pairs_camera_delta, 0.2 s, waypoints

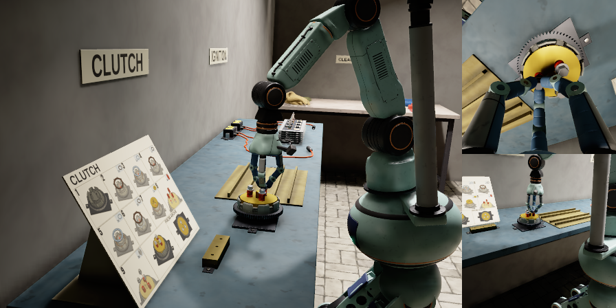R 94 84 1277, -3 97 24, -97 3 -24, 7, tips 0 -12 146, 11 5 146, -10 6 146. Base. Camera 476, 3 -97 -24

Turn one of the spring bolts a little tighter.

position x=+0 y=+1 z=+0 rotation rx=+0.3 ry=+8.2 rz=+2.1 grip=+29 thumb thumb_x=+0 thumb_y=+30 thumb_z=-22 index index_x=-36 index_y=-20 index_z=-35 middle middle_x=+35 middle_y=-21 middle_z=-35 | base forward=+0 left=+0 turn_left=+0.0
